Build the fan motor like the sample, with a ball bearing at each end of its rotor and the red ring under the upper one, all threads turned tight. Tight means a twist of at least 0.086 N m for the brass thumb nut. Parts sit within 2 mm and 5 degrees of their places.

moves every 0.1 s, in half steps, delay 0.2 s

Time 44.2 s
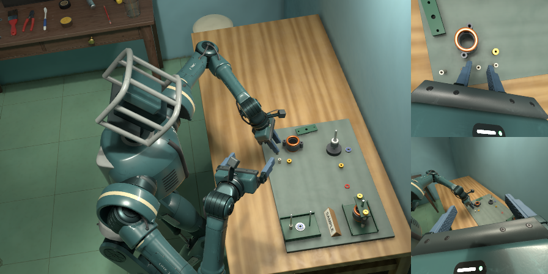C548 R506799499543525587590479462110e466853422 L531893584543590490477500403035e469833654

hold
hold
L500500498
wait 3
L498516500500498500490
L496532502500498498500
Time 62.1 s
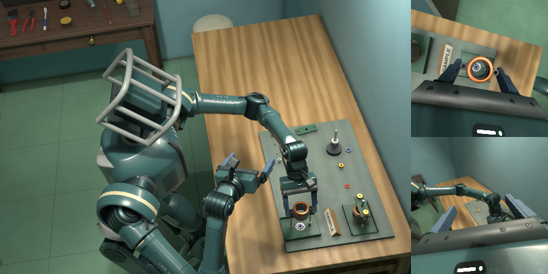C548 R506799499543525587590479462110e466853422 L542878500506588453401500487078e512847595

L498510500
L498510502500500500500
L498508502
L498504502
hold
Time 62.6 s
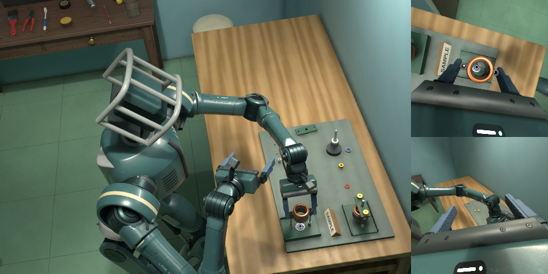C548 R506799499543525587590479462110e466853422 L542881500506588453401500487078e512849595

hold
L498520502
L498538502
L498548502
L498544502
L498534502
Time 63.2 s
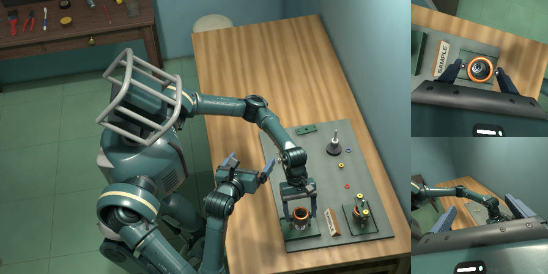C548 R506799499543525587590479462110e466853422 L542887500506588453401500487078e511851596

L498524502
L498512502
hold
L498502502
hold
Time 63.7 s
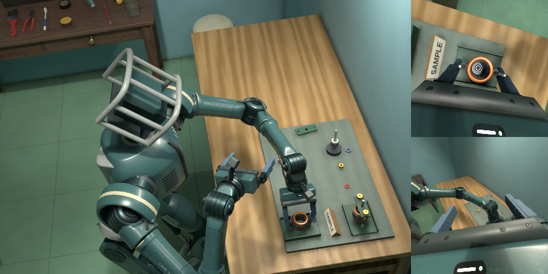C548 R506799499543525587590479462110e466853422 L542893500506588453401500487078e510854596

L500498500500500500500
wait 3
L500500500500500500510
L500500500500500500509
hold
hold
L500500502
L498484512
L497462526502498500500
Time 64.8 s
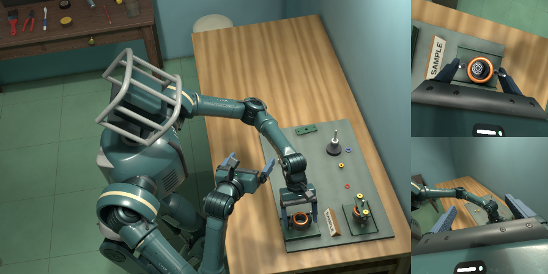C548 R506799499543525587590479462110e466853422 L542893500506588453401500487087e510854596

L503440544500494500500
L513432562500488500460
L526440579500480500460
L540458587500472500460
L550474591498466500460
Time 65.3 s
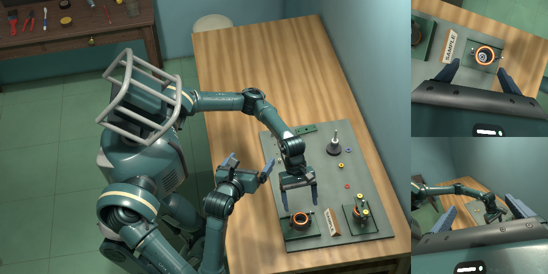C548 R506799499543525587590479462110e466853422 L543881511510588453402500481082e510849604

L552482591498464500464
L552486591500464498500
L554486591500462498500
L556486591500462498500
L554486591500464500500
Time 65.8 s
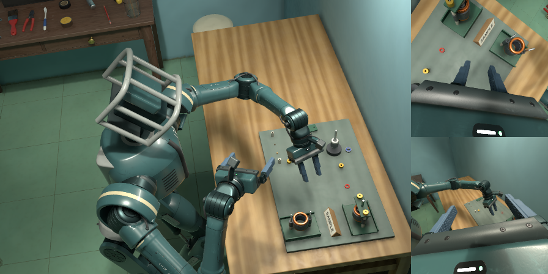C548 R506799499543525587590479462110e466853422 L557874535524587458413501451037e505845619

L552486593500464500500
L554486593498462498500
L552486593498462498500
L552486593500462498500
L552486591500464498500
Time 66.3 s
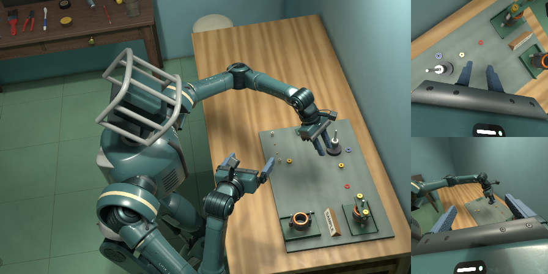C548 R506799499543525587590479462110e466853422 L571871560538587467435500424032e499841629

L548490587500466498500
L536502569500472500500
L523516541500482500500
L512518518
L504510506
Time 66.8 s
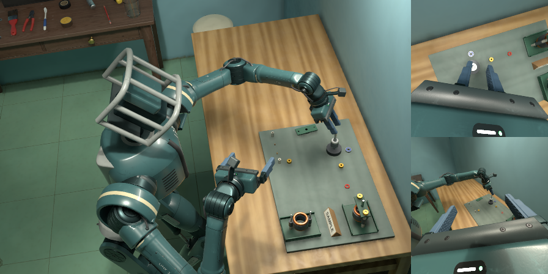C548 R506799499543525587590479462110e466853422 L583869581546586479460500408032e497839633

hold
L500502500
hold
L500500500
L500500500500498500490
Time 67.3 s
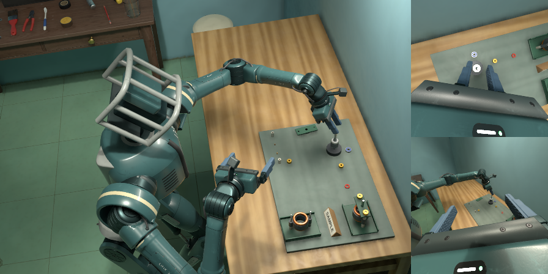C548 R506799499543525587590479462110e466853422 L584871582547586480461500408032e496839633

L502514500
L502532500500500498500
L502542500
L500542500
L500540500
L500536500
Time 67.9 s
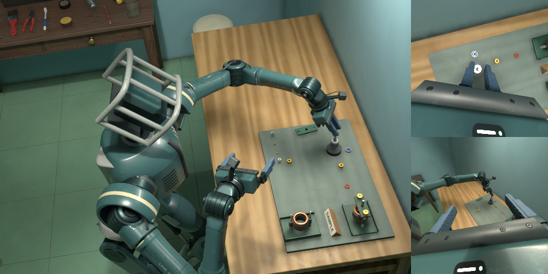C548 R506799499543525587590479462110e466853422 L585877582548586480462500408022e496841633

L500524500
L500510500
hold
L500500500500500500478
hold
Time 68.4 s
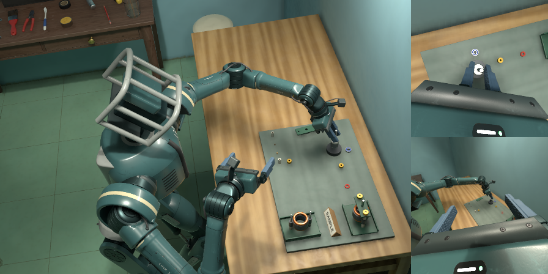C548 R506799499543525587590479462110e466853422 L585884582547586480462500408022e495844633

hold
hold
hold
hold
L498472498
L494448488500504500500
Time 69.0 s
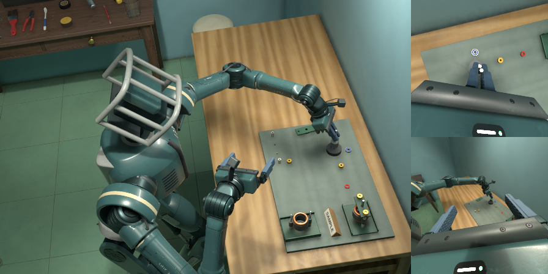C548 R506799499543525587590479462110e466853422 L585884582547586480462500408008e495844633

L479440459500516500500
L462454427500528500500
L452466409500536500500
L448476405498538500500
L446480405498538500500
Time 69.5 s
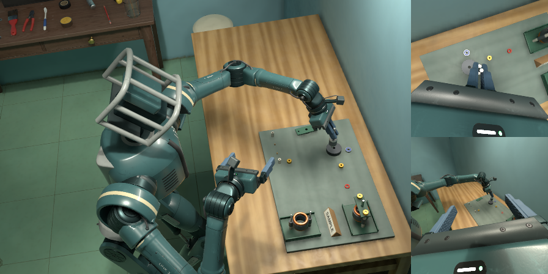C548 R506799499543525587590479462110e466853422 L580874574545586476452500412007e496841633

L446482403500538500500
L446482403500538500500
L446482405500538502500
L446480407498538500500
L444480405498538500500
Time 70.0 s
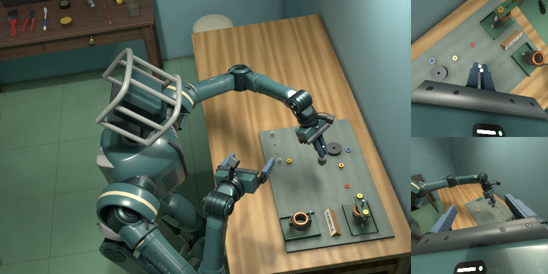C548 R506799499543525587590479462110e466853422 L566868549534586462425500434007e501842627

L444482405500538500500e529494451
L446480405500538500500
L446482409500538500500
L448482415498536502500
L458486431498530502500
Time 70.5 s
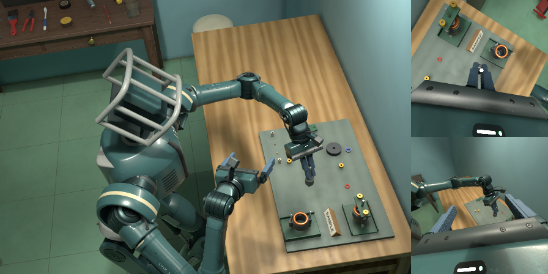C548 R506799499543525587590479462110e466853422 L551864524519586452407501464007e508841614

L471490451500520500500
L485494474500510500500
L494496490
hold
hold
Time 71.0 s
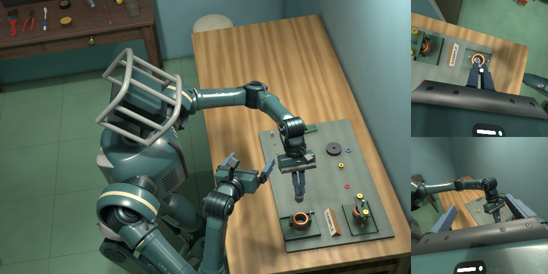C548 R506799499543525587590479462110e466853422 L541861508507586449401500487007e513840602

L502504482
L505510464
L505510458
L505512464
L502530480
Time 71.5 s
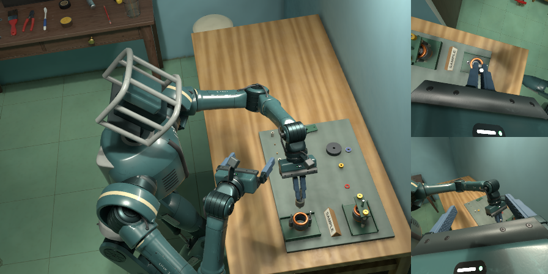C548 R506799499543525587590479462110e466853422 L541862503506586449401500487007e513841599

L500552494
L500564502
L500566502
L500554500
L500540500
